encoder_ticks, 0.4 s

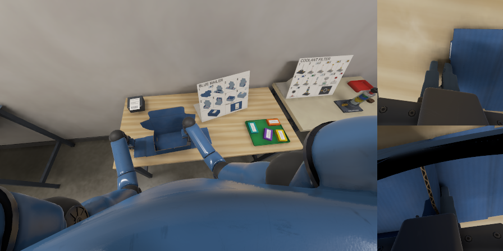R joints -20 8 84 0 -92 19, 461 -79 15, 0 0 -100, 0 -100 0, 6. L joints 15 4 90 -1 -87 -23, 468 328 18, 10 5 -99, -12 -99 -6, 10. Torso joints 752. Base. Head -10 60. Camera 93 -10 861, 49 -9 -87, -18 -98 0
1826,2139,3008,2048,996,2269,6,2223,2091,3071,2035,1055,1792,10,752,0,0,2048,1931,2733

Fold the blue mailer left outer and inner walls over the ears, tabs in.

1825,2143,2987,2049,1010,2269,0,2232,2021,3177,2076,1118,1848,12,751,0,0,2048,1932,2733
